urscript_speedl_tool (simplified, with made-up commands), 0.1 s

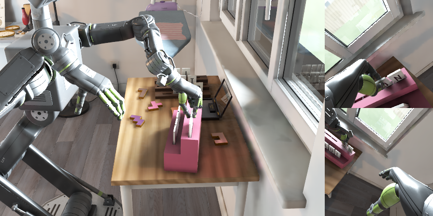R -177 447 807, 0 100 0, 100 0 -10, 96, tips 15 -12 123, 21 106 124, 4 106 125, -13 107 122, -28 104 102. L 94 618 1080, 8 100 -5, -99 9 8, 0, tips 16 -35 124, 16 -53 126, 6 -43 70, -10 -40 63, -22 -39 56. Base. Camera 812, -1 48 88, 100 2 0

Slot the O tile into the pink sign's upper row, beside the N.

right: speedl(in_tool([0.000, 0.000, 0.000, 0.00, 0.00, 0.00]), a=5)
right: rq_move(0)
right: set_thumb([0.000, 0.000, 0.000])
right: set_index([0.000, 0.000, 0.000])
right: set_middle([0.000, 0.000, 0.000])
right: set_ring([0.000, 0.000, 0.000])
right: set_little([0.000, 0.000, 0.000])
left: speedl(in_tool([0.000, 0.003, 0.004, 0.00, 0.00, 0.00]), a=5)
left: rq_move(255)
left: set_thumb([0.004, 0.021, 0.001])
left: set_index([0.000, -0.016, 0.000])
left: set_middle([0.000, 0.000, 0.000])
left: set_ring([0.000, 0.000, 0.000])
left: set_little([0.000, 0.000, 0.000])
set_base([0.000, 0.000, 0.00])
